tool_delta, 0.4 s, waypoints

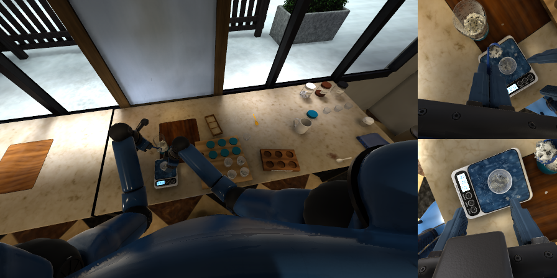R -214 763 329, -42 91 0, -1 0 100, 66. L -309 678 393, 9 95 29, 81 10 -57, 6. Base. Head -10 57. Camera 923, 0 84 54, 100 0 0

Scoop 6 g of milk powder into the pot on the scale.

R500501500 L453546539500507499494 B500500500 E500500
